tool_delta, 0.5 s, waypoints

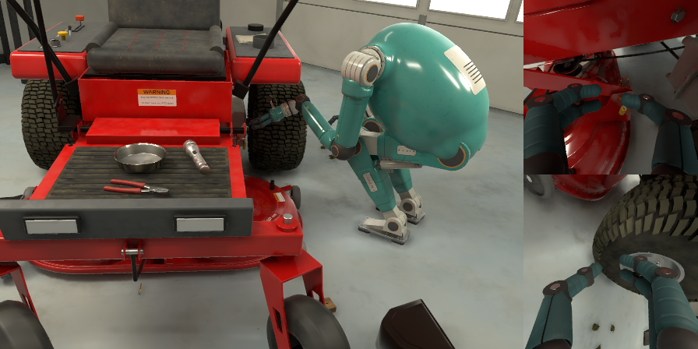R 366 800 2023, -81 57 13, -45 -75 49, 25, tips 0 -22 145, 12 20 146, -12 20 146. L -11 726 1864, -90 43 -7, 2 18 98, 24, tips 0 22 131, 12 -20 132, -12 -20 132. Base. Camera 1086, 2 46 89, 100 -5 0

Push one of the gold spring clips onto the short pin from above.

R500500500500500500501t500501500i500500500m500500500 L500500500500500500602t500552515i500448515m500448515 B500500500
